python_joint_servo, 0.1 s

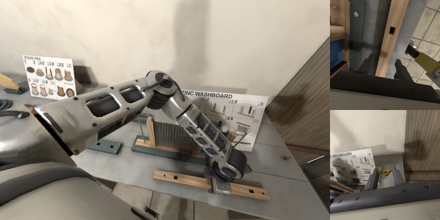R joints 96 96 -104 102 -47 25 -51, 496 -431 331, 82 39 -41, 43 -90 0, 35. L joints 82 -10 -121 89 81 -61 29, 297 -90 56, 0 0 -100, -96 -26 0, 60. Torso joints 467. Base. Head 24 45. Camera 115 33 583, 65 29 -70, 41 -91 0
right.servo_j([1.683, 1.678, -1.813, 1.773, -0.815, 0.444, -0.884])
right.gripper.move(0.035)
left.servo_j([1.431, -0.167, -2.117, 1.562, 1.416, -1.056, 0.504])
left.gripper.move(0.060)
torso.move(0.467)
base.move(0.000, 0.000, 0.000)
head.move(0.419, 0.779)

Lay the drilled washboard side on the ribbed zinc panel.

right.servo_j([1.683, 1.679, -1.808, 1.775, -0.822, 0.447, -0.876])
right.gripper.move(0.025)
left.servo_j([1.352, -0.166, -2.122, 1.507, 1.356, -1.059, 0.486])
torso.move(0.466)
